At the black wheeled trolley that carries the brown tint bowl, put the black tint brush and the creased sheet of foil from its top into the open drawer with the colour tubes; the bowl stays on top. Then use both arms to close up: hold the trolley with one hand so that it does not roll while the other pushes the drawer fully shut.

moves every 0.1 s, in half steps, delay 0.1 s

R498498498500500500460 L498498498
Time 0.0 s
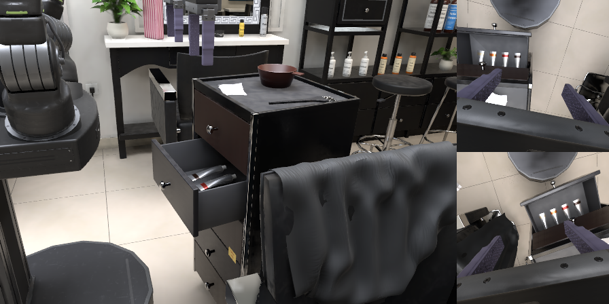C525 R487544475500600500468500595110e410464443 L461544556500600500467500595110e377468559

R511502506500500498460
R530510519502500498460
R552518532501500496460
R572524542501500494460
R584528550503500493460
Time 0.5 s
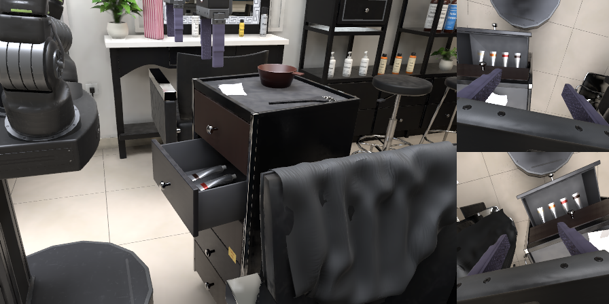C525 R498548482502600500467501595079e418467454 L461544556500600500467500595110e377468559

R588530554505500493463
R588530552503500491500
R586530552503500491500e564550562
R586532554505500491500e566556555
R588534554505500491500
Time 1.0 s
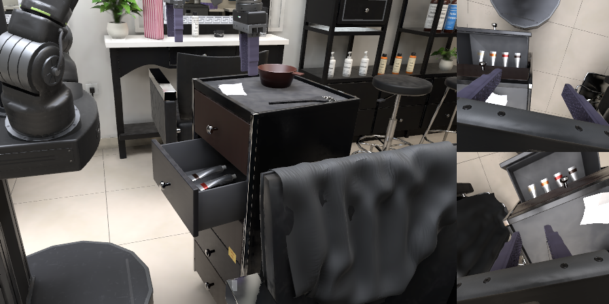C525 R523557497508600502468500595042e437480472 L461544556500600500467500595110e377468559

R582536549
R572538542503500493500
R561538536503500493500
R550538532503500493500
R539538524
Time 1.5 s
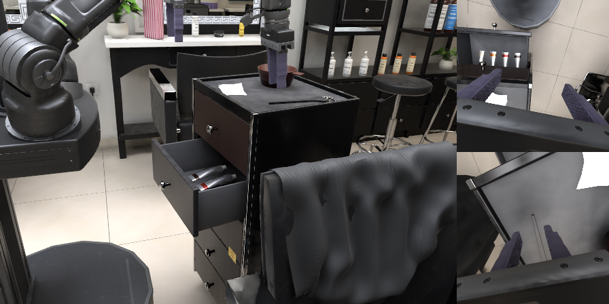C525 R542568508512599504468500595042e453497478 L461544556500600500467500595110e377468559

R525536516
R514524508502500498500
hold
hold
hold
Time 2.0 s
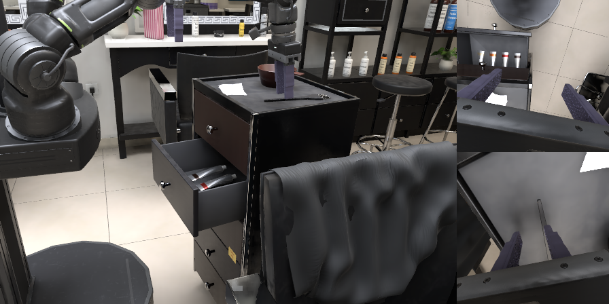C525 R546574510513599505468500595042e457502479 L461544556500600500467500595110e377468559

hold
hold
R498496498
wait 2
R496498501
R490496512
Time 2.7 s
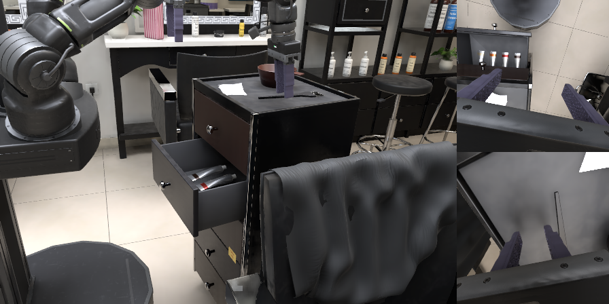C525 R546573510513599505468500595042e457502479 L461544556500600500467500595110e377468559

R480494528
R473492543500498500500
R472492550
R478500538
R486508523
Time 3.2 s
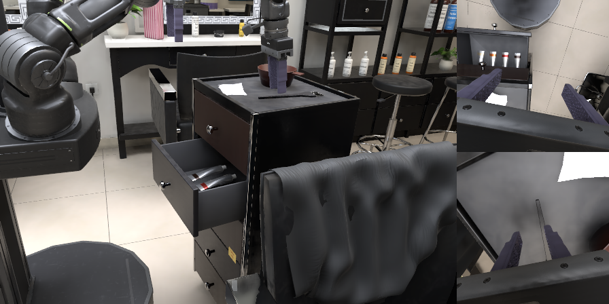C525 R540572520513599505467500594042e454502483 L461544556500600500467500595110e377468559

R492506510
hold
hold
hold
R498500498500500500496
R500504498
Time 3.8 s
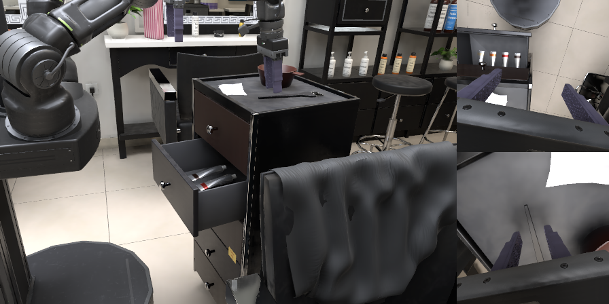C525 R539573523513599505467500594042e453502484 L461544556500600500467500595110e377468559

R500508498
R500508498
R498508498500500500496
R498510498500500500496
R498510498
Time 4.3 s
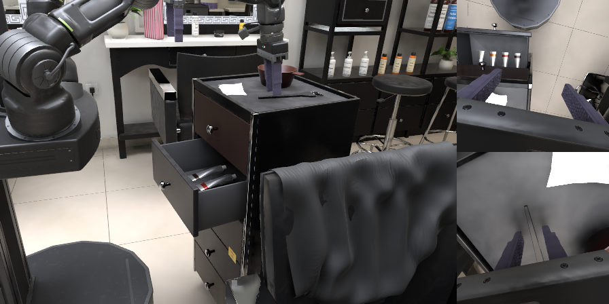C525 R539576523513599504467500594034e453503484 L461544556500600500467500595110e377468559

R498508498
R498498498
hold
hold
hold
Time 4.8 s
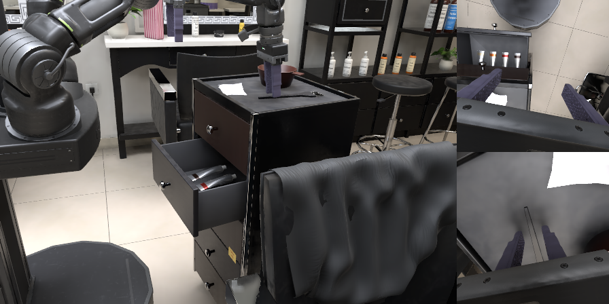C525 R539577523513599504467500594034e453503485 L461544556500600500467500595110e377468559

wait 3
R500500498500502500496
hold
hold
R498498498
R498498498502500498496
R498498498502500498496
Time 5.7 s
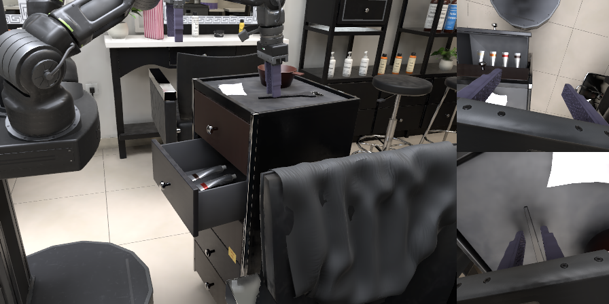C525 R539577523513599504468500595027e453503485 L461544556500600500467500595110e377468559

R498498498500500500496
R498498498500500500496
R498498498500500500496
R498498498500500500496
R500500498500500500496
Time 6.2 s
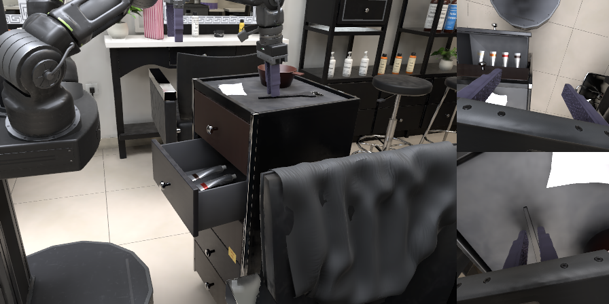C525 R539577523514599505468500595018e453503485 L461544556500600500467500595110e377468559

R500498498500500500496
R498498498500500500496
R498498498500500500496
R498498498500500500497
hold
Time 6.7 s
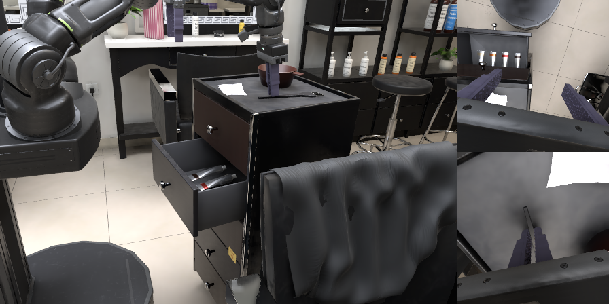C525 R539577523513599505468500595006e453503485 L461544556500600500467500595110e377468559

R498498498500500500497
hold
hold
R498490498
R498478498
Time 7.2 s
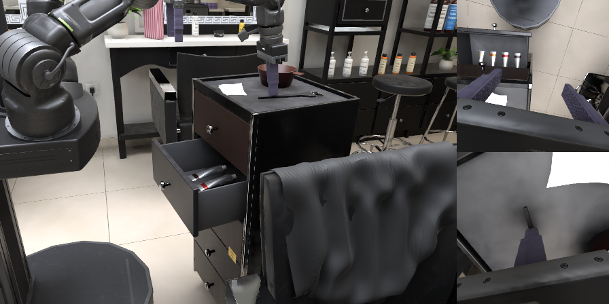C525 R539577523513599504468500595000e453503485 L461544556500600500467500595110e377468559

R500466498
R500462498
R498474498
hold
hold
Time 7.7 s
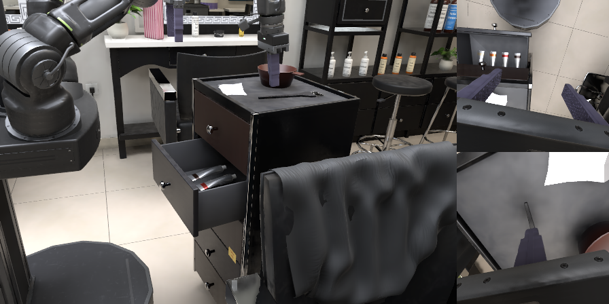C525 R539570523513599504468500595000e453502483 L461544556500600500467500595110e377468559

hold
hold
R498504498500500500534
R498508498
R500510498
R498512498
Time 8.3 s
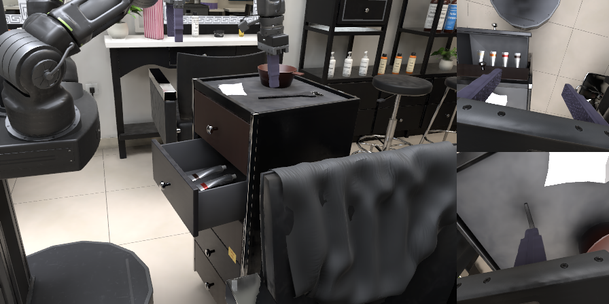C525 R539571523513599504468500595000e453502484 L461544556500600500467500595110e377468559

R498514498
R498514498
R500514498
R498514500
R498514498
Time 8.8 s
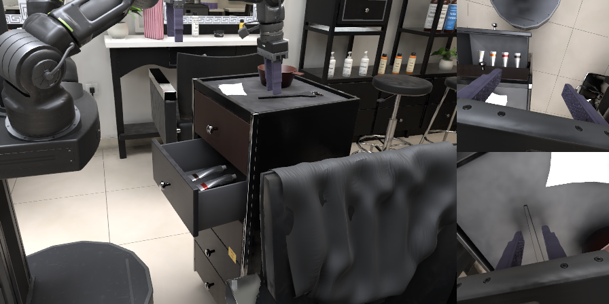C525 R539576523513599504468500595034e453503484 L461544556500600500467500595110e377468559

R498512498
R498510498
R498510498
R500508498
R500506498
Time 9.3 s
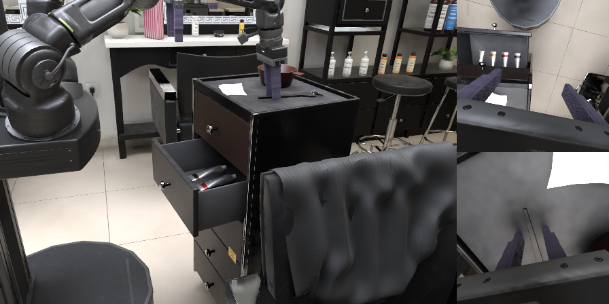C525 R539579523513599504468500595034e453503485 L461544556500600500467500595110e377468559

R500504498500500500496
hold
hold
hold
R500504498500500500496
